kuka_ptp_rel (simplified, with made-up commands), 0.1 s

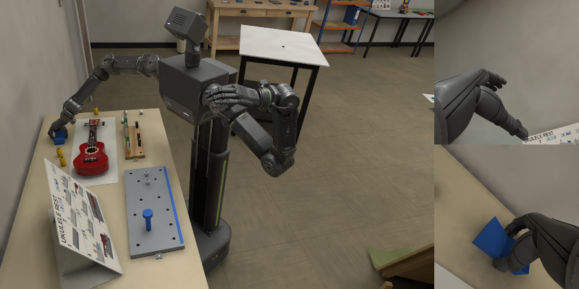R joints 43 77 -86 71 47 -16 63, 438 -597 836, 1 0 -100, 88 -48 0, 46, tips 12 11 104, 20 69 105, 6 70 105, -8 33 55, -18 33 50. L joints -1 63 74 120 115 -74 19, 312 381 1432, 56 -63 -53, -66 4 -75, 81, tips 13 10 103, 18 -89 104, 3 -90 105, -11 -90 102, -24 -88 86. Torso joints 821. Base. Camera 900 891 1844, -62 -52 -58, -69 72 9

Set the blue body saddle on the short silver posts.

R: GRIP(26.7)
R: SET_thumb({thumb_x 1.6, thumb_y 18.4, thumb_z -5.0})
R: SET_index({index_x -0.9, index_y -9.7, index_z -1.5})
R: SET_middle({middle_x -0.1, middle_y -8.5, middle_z -1.8})
R: SET_ring({ring_x 0.0, ring_y -0.5, ring_z -2.0})
R: SET_little({little_x 0.4, little_y 0.0, little_z -1.2})
